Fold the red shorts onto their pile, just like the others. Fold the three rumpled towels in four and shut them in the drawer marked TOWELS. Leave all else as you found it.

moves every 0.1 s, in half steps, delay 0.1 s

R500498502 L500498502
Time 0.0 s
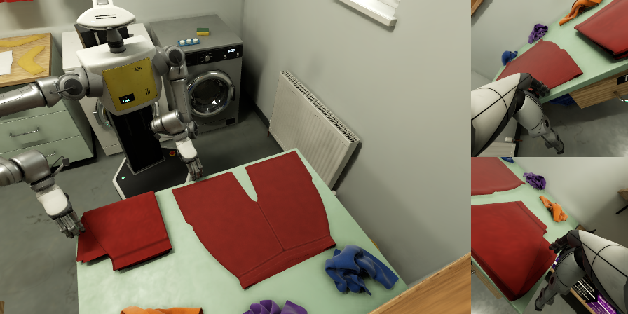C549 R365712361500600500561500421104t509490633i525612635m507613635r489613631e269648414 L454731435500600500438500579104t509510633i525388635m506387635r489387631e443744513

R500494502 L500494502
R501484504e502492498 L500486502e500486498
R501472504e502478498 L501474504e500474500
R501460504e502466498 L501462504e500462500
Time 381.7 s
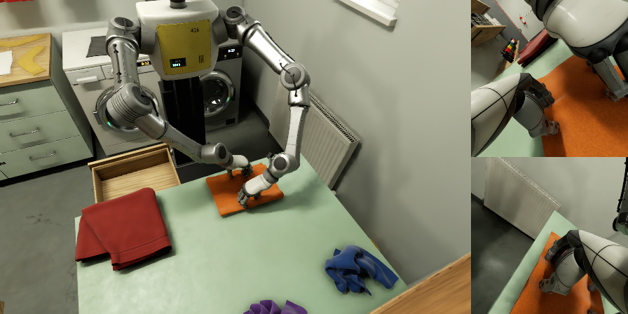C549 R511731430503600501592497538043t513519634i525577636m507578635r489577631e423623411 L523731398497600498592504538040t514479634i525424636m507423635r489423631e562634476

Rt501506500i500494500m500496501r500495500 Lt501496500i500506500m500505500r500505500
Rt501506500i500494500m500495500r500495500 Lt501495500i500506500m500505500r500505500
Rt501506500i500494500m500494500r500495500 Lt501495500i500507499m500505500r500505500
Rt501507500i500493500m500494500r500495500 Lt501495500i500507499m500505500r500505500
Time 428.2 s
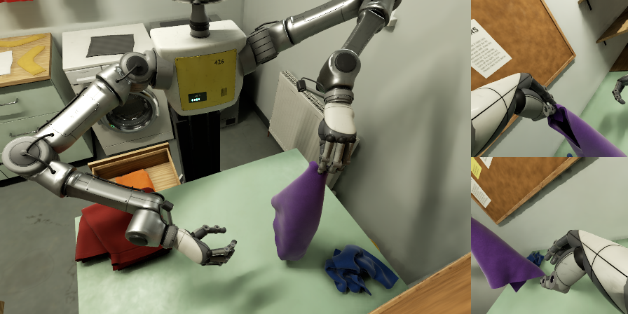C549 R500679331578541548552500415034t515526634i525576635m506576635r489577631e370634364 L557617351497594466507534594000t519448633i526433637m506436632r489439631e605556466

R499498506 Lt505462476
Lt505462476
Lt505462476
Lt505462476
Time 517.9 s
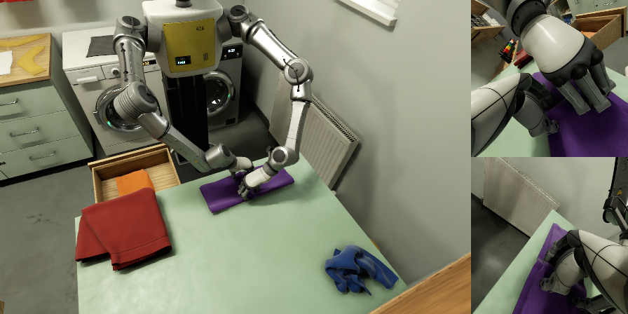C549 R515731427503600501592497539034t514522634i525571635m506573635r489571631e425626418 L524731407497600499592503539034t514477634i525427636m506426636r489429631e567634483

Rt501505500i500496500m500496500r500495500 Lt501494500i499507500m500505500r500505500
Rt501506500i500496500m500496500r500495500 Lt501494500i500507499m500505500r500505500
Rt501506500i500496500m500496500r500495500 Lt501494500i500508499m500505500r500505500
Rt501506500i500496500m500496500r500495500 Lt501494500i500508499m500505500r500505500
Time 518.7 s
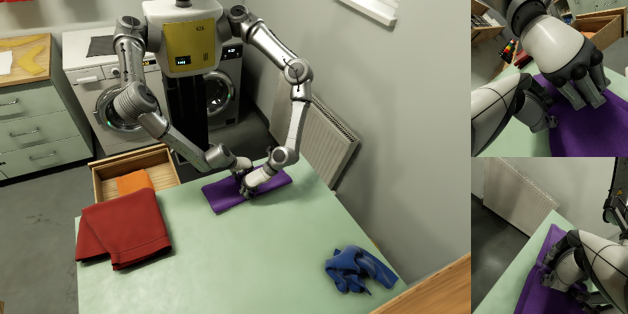C549 R515731427503600501592497539018t515528635i525562635m506564636r489560632e425626418 L524731407497600499592504539016t515470635i526438637m507437636r489442632e567634483

Rt501504500i500495500m500495500r500494500 Lt501497499m500506499r500506500
Ri500495500m500495500r500494499 Li499504498m500507499
Ri500494499m500494499r500494499 Lm500507499
Ri500493499m500493499
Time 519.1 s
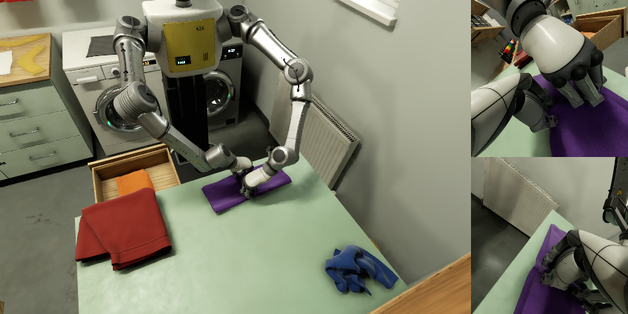C549 R515731427503600501592497539014t515529635i525558636m507560636r488555632e425626418 L523731407497600499592504539012t515470635i525441636m507442636r489448632e567634483

Lt502480495i498511496m499504497
Rm500493499 Lt504465487i496519492m499508495
Rt502516497i498495498m499496498 Lt506454478i495525488m499511493
Rt504532489i496487494m499492495 Lt506457478i495525487
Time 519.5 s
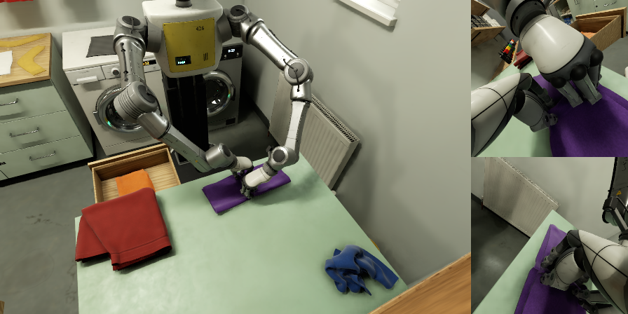C549 R516731428503600501592497539010t515528635i526553635m507556636r488553632e425626418 L523731407497600499592504539005t516465634i523444635m507443635r489448632e567634483

Rt506547480i494479490m499488493 Lt506458479m498512494
Rt506547477i493477488m499486492 Lt506458479i495525488m498513494
Rt506544478 Lt506458479
Rt506544478i493476487m497486493 Lt506457478i494525487m499514493
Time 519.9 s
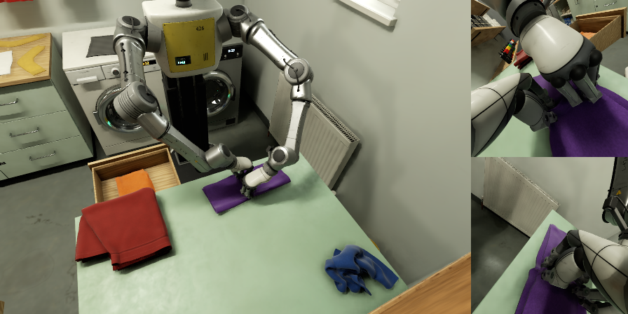C549 R515731427503600501592497539002t516536634i525552635m508555635r488553632e425626418 L523731407497600499592504539003t516463634i525445636m507443635r489448632e567634483

Rt506544478 Lt506456478i493526487m497515493
Rt506545478m497485493 Lt506456478
Rt506545477 Lt506456478
Rt506545477m496485492 Lt506454477m499515493
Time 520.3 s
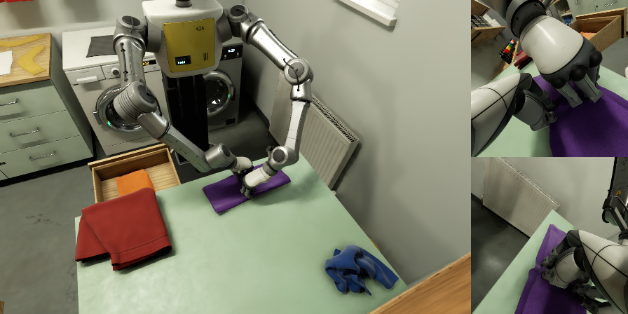C549 R515731427503600501592496539001t516536634i525552635m508554636r488553632e425626418 L523731407496600499592504539003t516464634i525447635m506444636r489448632e567634483

Rt506545477 Lt506454477i493525487
R496508501t506545477m498484492 Lt506454476m499515492
R496502501t506545477 L502502502t507454476m498516492
R496494503t506545477 L504494501t507453476
R496484503t506545477 L504484501t507453476
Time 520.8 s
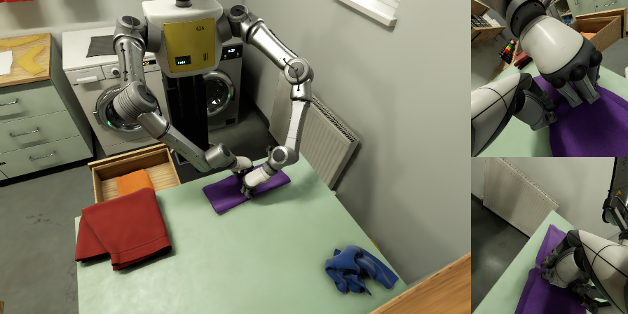C549 R515731427503600501592496539001t516536634i525552635m506554636r488553632e425626418 L523731407497600499592504539002t516465635i525447635m507445636r489448632e567633483

R496474503t506545477 L502472502t507453476
R497464505t506545477 L500462502t507453476
R497460505t506545477 L498458502t507453476
R497462505t506545477 L500460502t507453476
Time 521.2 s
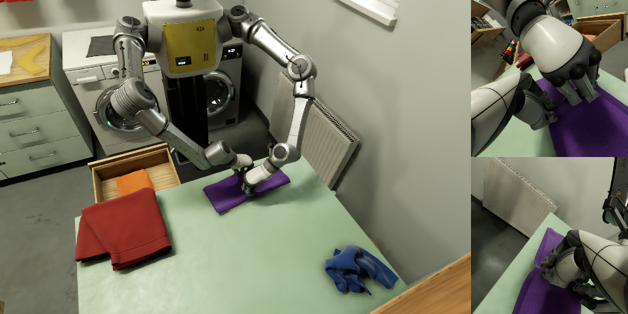C549 R515725427503600501592496539000t516536634i525552635m506554637r488553632e424622417 L524725407497600499592504539002t516464635i525447635m509445636r489447632e569629484

R496468503t506545477m499484491 L502464502t507453476
R496474503t506545477 L500472502t507453476
R496480503t506545477 L500478500t507453476
R496488503t506545477 L500488500t507453476
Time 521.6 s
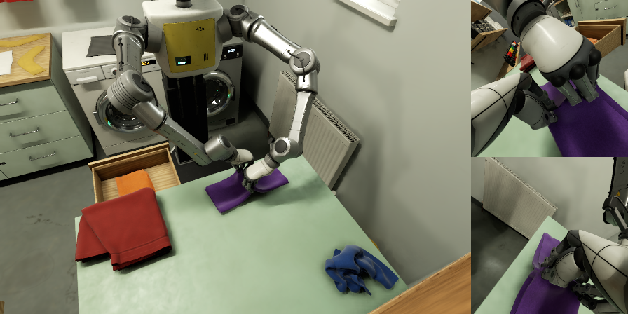C549 R515719428504600501592496539000t516537635i525552635m506554637r488553632e424616417 L524720407497600499592504539002t516464635i525447635m509445636r489447632e570623484

Rt506545477 Lt507453476
Rt506545477 L502496502t507453475
Rt506545477 Lt507453475
Rt506545477 Lt507453475
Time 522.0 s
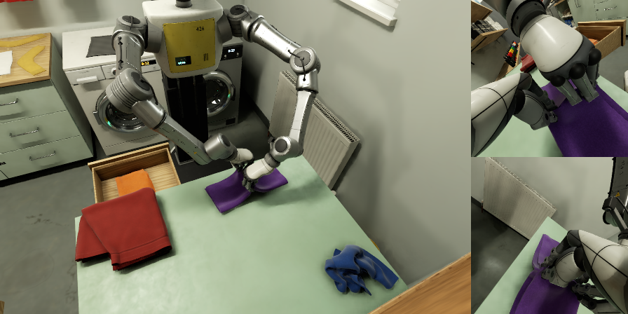C549 R515718428503600501592496539000t516537635i525552635m506554637r488553632e424614417 L524718407497600499592504539002t516464635i525447635m509445636r489447632e570622484

Rt506545477 Lt507453475
Rt506545477 Lt507453475
Rt506545477 Lt507453475
Rt506545477 Lt507453475
Rt506545477 Lt507453475
Rt506545477 Lt507453475
Rt506545476 Lt507453475
Rt506545476 Lt507453475
Rt506545477 Lt507453475
Rt506545477 Lt507453475
Rt506545477 Lt507453475
Rt506545476 Lt507453475
Rt506545476 Lt507453475
Rt506545476 Lt507453475
Rt506545477 Lt507453475
Rt506545477 Lt507453475
Rt506545476 Lt507453475
Rt506545476 Lt507453475
Rt506545476 Lt507453475
Rt506545477 Lt507453475
R498492502t506545477 L500490500t507453475
R498480502t506545476 L500478500t507453475
R498464502t506545476 L502462500t507453475
R496450503t506545476 L500448502t507453475
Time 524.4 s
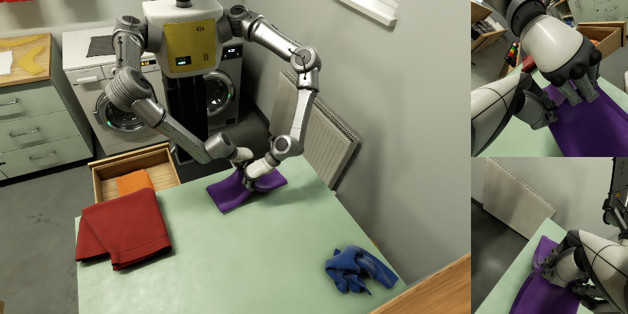C549 R515716428503600501592496539000t516537635i525552635m506554637r488553632e424613417 L524717407496600499592504539002t516464635i525447635m509445636r489447632e571621484

R496440503t506545477 L500438502t507453475
R496434503t506545477 L502430502t507453475
R498432502t506545476 L500430502t507453475
R498430502t506545476 L500428500t507453475
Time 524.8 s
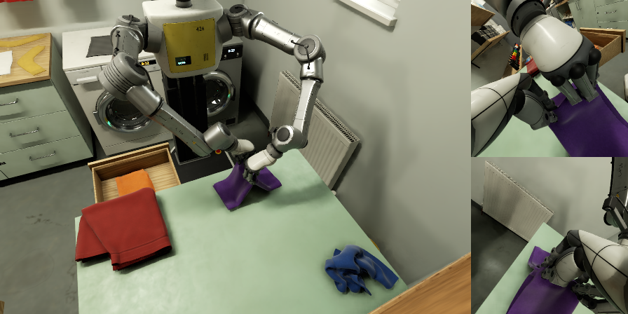C549 R515703427504600501592496539000t516537635i525552635m506554637r488553632e423603417 L524704407497600499592504539002t516464635i525447635m509445636r489447632e572612486

R497430505t506545476 L498428500t507453475
R495430505t506545477 L496426503t507453475
R490428510t506545477 L494424509t507453475
R483426516t506545477 L487424515t507453475
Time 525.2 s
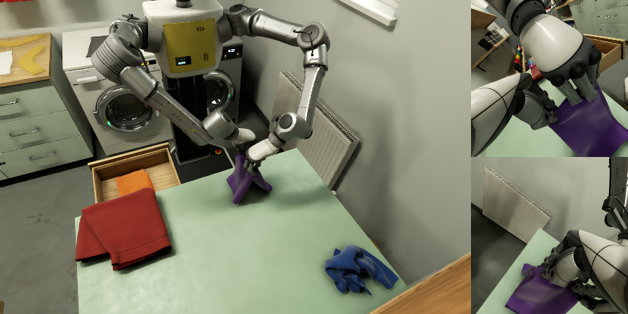C549 R515689428504600501592496539000t516537635i525552635m506554637r488553632e421590419 L523690407497600499592503539002t516464635i525447635m509445636r489447632e573602487

R476428521t506545476 L480426520t507453475
R472436524t506545476 L474434521t507453475
R470448524t506545476 L472444522t507453475e494456509
R468462525t506545476 L470458522t507453475e491464504
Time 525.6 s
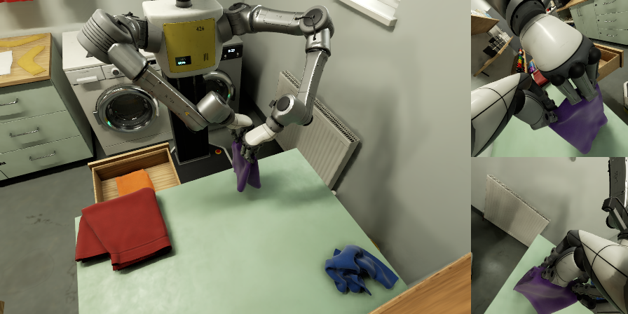C549 R510675432504600501592496539000t516537635i525552635m506554637r488553632e416577422 L519676411497600499592503539002t516464635i525447635m509445636r489447632e574590491

R464472525t506545476 L468468523t507453475
R460476524t506545476 L464474523t507453475
R454478525t506545476 L456476525t507453475
R449480528t506545476 L450476528t507453475
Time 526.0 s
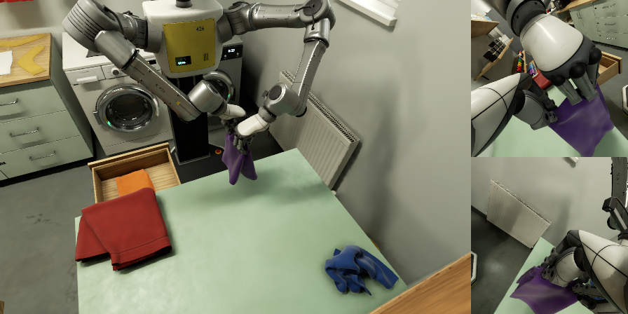C549 R503670436504600501592496539000t516537635i525552635m506554637r488553632e409570424 L512670416497600499592503539002t516464635i525447635m509445636r489447632e572583493

R443480530t506545476 L445478529t507453475
R437484531t506545477 L441482530t507453475
R433486532t506545477 L434484529t507453475
R429488532t506545476 L430486530t507453475
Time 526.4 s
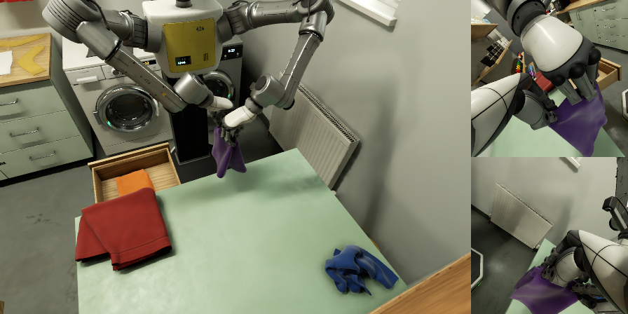C549 R491666442504600501592496539000t516537635i525552635m506554637r488553632e399566426 L500666422497600499592503539002t516464635i525447635m509445636r489447632e569577493

R427490533t506545476 L429488532t507453475
R429492532t506545476 L431492532t507453475
R437494531t506545476 L438494528t507453475
R450498524t506545476 L451496522t507453475
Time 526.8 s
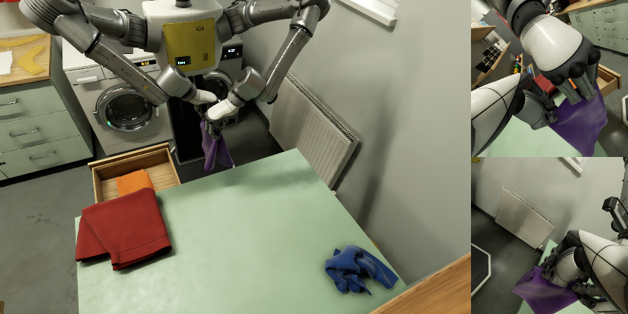C549 R478665448504600501592496539000t516537635i525552635m506554637r488553632e386563429 L487665427497600499592503539002t516464635i525447635m509445636r489447632e563572490

R469498516t506545476 L468496514t507453475
R485498509t506545476 L487496507t507453475
Rt506545476 Lt507453475
R503500504t506545476 Lt507453475
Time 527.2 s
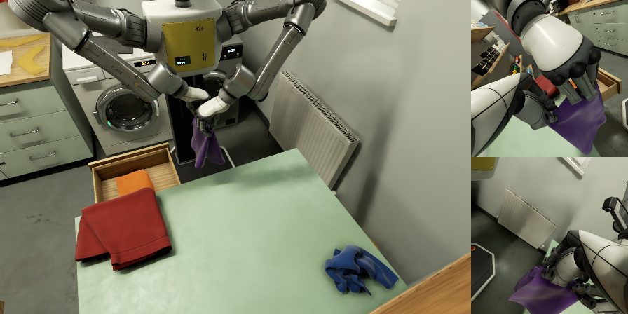C549 R471664451504600501592496539000t516537635i525552635m506554637r488553632e379562431 L479664430497600499592503539002t516464635i525447635m509445636r489447632e559570488

Rt506545476 Lt507453475
Rt506545476 Lt507453475
Rt506545476 Lt507453475
Rt506545476 Lt507453475
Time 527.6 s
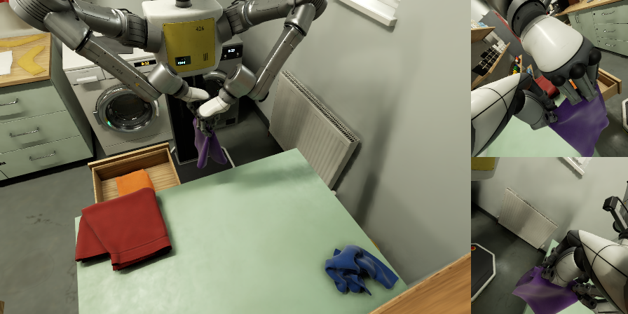C549 R471664451504600501592496539000t516537635i525552635m506554637r488553632e380561431 L480664430497600499592503539002t516464635i525447635m509445636r489447632e559570488

Rt506545476 L502498502t507453475 B499498500
Rt506545476 Lt507453475 B498492500
Rt506545476 Lt507453475 B495483500
Rt506545476 Lt507453475 B492473500
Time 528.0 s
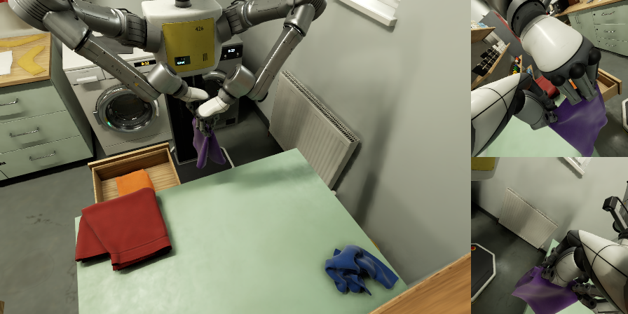C549 R470664451503600501592497539000t516537635i525552635m506554637r488553632e378561431 L478665430496600499592504539002t516464635i525447635m509445636r489447632e558570488

Rt506545476 Lt507453475 B488464500
Rt506545476 Lt507453475 B486455500
Rt506545476 Lt507453475 B484448499
Rt506545476 Lt507453475 B482443499
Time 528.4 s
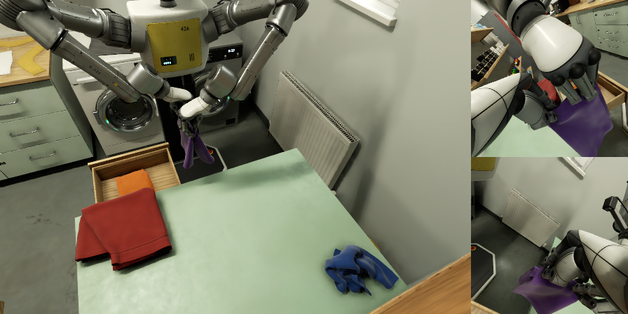C549 R452664449503600501592496539000t516537635i525552635m506554637r488553632e363561430 L461664429497600499592504539002t516464635i525447635m509445636r489447632e543570486

Rt506545476 Lt507453475 B481438500
Rt506545476 Lt507453475 B480434500
R498498502t506545476 Lt507453475 B479432499
Rt506545476 Lt507453475 B478431499
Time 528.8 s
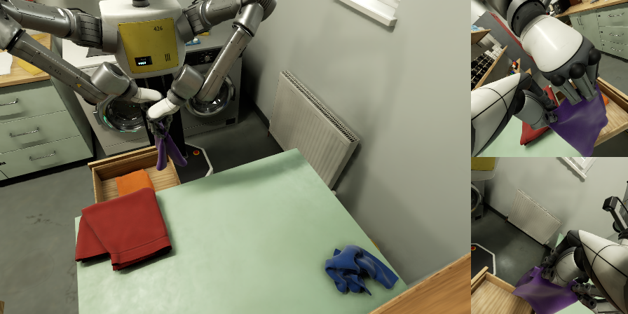C549 R425664446503600501592496539000t516537635i525552635m506554637r488553632e337561427 L434665426497600499592504539002t516464635i525447635m509445636r489447632e517570483

Rt506545476 Lt507453475 B478431499
Rt506545476 Lt507453475 B479433499
Rt506545476 Lt507453475 B480436499
Rt506545476 Lt507453475 B482441500
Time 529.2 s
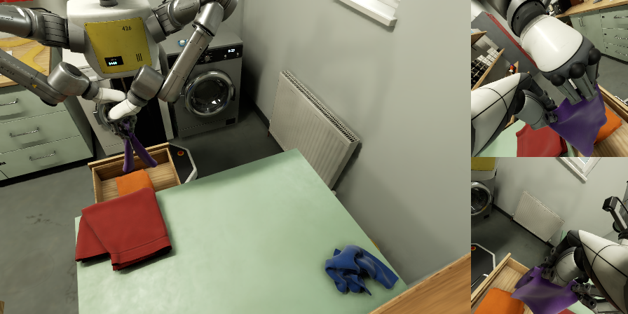C549 R398664444504600501592496539000t516537635i525552635m506554637r488553632e307561424 L407664423497600499592503539002t516464635i525447635m509445636r489447632e487570480

Rt506545476 Lt507453475 B484447500
Rt506545476 Lt507453475 B486455500
Rt506545476 Lt507453475 B488462500
Rt506545476 Lt507453475 B491470500
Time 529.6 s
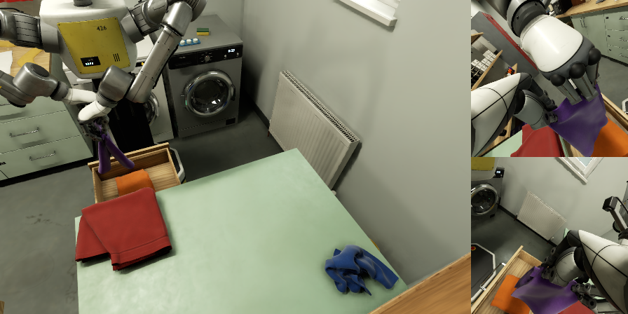C549 R374664441504600502592496539000t516537635i525552635m506554637r488553632e284561422 L383665420497600499592503539002t516464635i525447635m509445636r489447632e464570478

Rt506545476 Lt507453475 B494480499
Rt506545476 Lt507453475 B496490499
Rt506545476 Lt507453475
Rt506545476 Lt507453475
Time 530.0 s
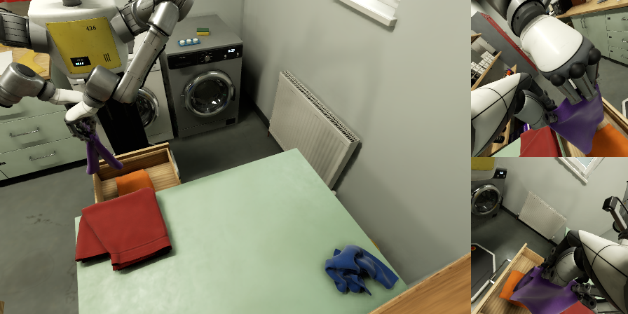C549 R365664440504600502592496539000t516537635i525552635m506554637r488553632e274561421 L373665420497600499592503538002t516464635i525447635m509445636r489447632e454570477

Rt506545476 Lt507453475
Rt506545476 Lt507453475
Rt506545476 Lt507453475
Rt506545476 Lt507453475
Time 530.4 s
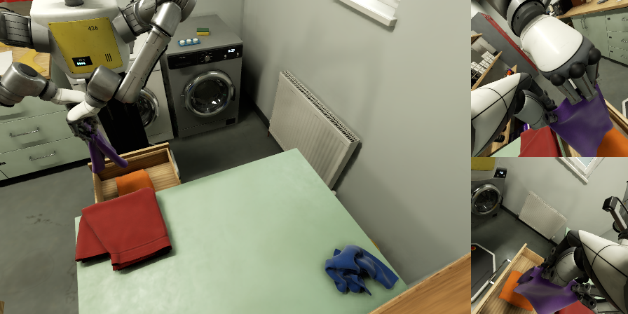C549 R366664441504600501592496539000t516537635i525552635m506554637r488553632e274561421 L374665420497600499592503538002t516464635i525447635m509445636r489447632e454570477

Rt506545476 Lt507453475
Rt506545476 Lt507453475
Rt506545476 Lt507453475
Rt506545476 Lt507453475
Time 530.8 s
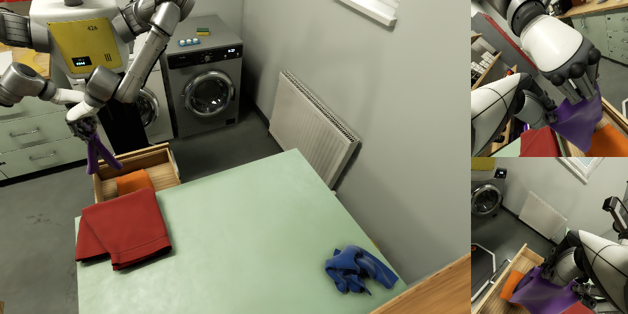C549 R365664441504600501592496539000t516537635i525553635m506554637r488553632e274561421 L374665420497600499592503538002t516464635i525447635m509445636r489447632e454570477

Rt506545476 L500498502t507453475
Rt506545476 Lt507453475
Rt506545476 L500498502t507453475
Rt506545476 Lt507453475
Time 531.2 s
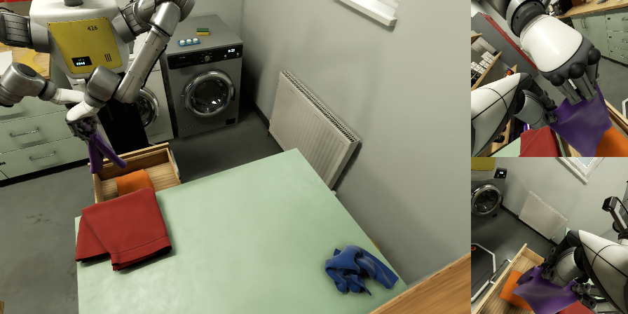C549 R365664441504600501592496539000t516537635i525553635m506554637r488553632e274561421 L374665420497600499592503538002t516464635i525447635m509445636r489447632e454570477

Rt506545476 Lt507453475
Rt506545476 Lt507453475
R500498502t506545476 Lt507453475
Rt506545476 Lt507453475
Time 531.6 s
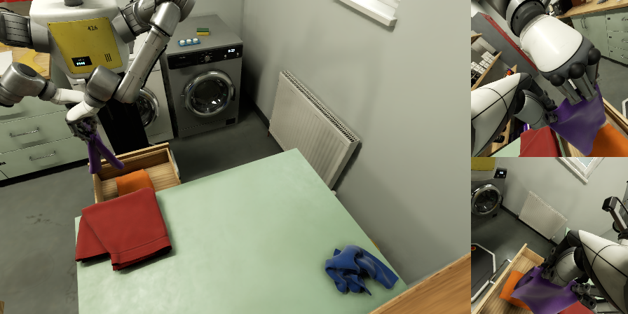C549 R365664441504600502592496539000t516537635i525553635m506554637r488553632e274561421 L374665420497600499592503538002t516464635i525447635m509445636r489447632e454570477

Rt506545476 Lt507453475
Rt506545476 Lt507453475
Rt506545476 Lt507453475
Rt506545476 Lt507453475
